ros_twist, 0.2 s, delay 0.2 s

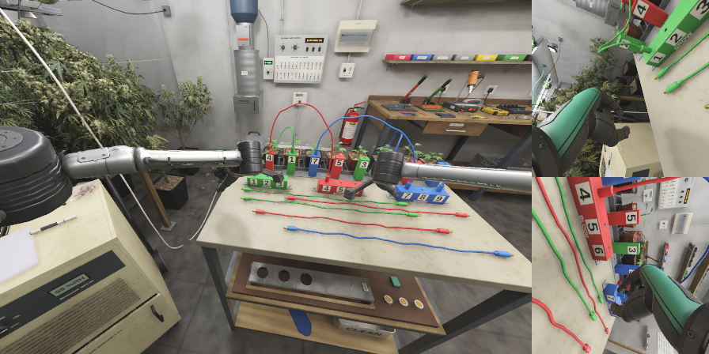R 582 -397 91, 0 -71 -70, 100 1 -1, 12, tips 15 28 125, 16 66 125, 6 44 74, -10 40 66, -22 39 60. L 591 143 106, 3 56 -83, -98 -13 -12, 12, tips 15 -28 124, 15 -66 126, 7 -43 74, -10 -40 66, -21 -39 59. Base. Head 0 28. Camera 148 0 451, 81 0 -58, 0 -100 0

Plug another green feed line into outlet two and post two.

right_twist: {linear: {x: 0.000, y: 0.000, z: 0.000}, angular: {x: 0.00, y: 0.00, z: 0.00}}
right_gripper: {position: 0.012}
right_thumb: {thumb_x: 0.000, thumb_y: 0.000, thumb_z: 0.000}
right_index: {index_x: 0.000, index_y: 0.000, index_z: 0.000}
right_middle: {middle_x: 0.000, middle_y: 0.000, middle_z: 0.000}
right_ring: {ring_x: 0.000, ring_y: 0.000, ring_z: 0.000}
right_little: {little_x: 0.000, little_y: 0.000, little_z: 0.000}
left_twist: {linear: {x: -0.015, y: 0.018, z: -0.014}, angular: {x: 0.26, y: 0.19, z: -0.17}}
left_gripper: {position: 0.012}
left_thumb: {thumb_x: 0.000, thumb_y: 0.000, thumb_z: 0.000}
left_index: {index_x: 0.000, index_y: 0.000, index_z: 0.000}
left_middle: {middle_x: 0.000, middle_y: 0.000, middle_z: 0.000}
left_ring: {ring_x: 0.000, ring_y: 0.000, ring_z: 0.000}
left_little: {little_x: 0.000, little_y: 0.000, little_z: 0.000}
cmd_vel: {linear: {x: 0.000, y: 0.000}, angular: {z: 0.00}}
head: {pan: 0.00, tilt: 0.00}
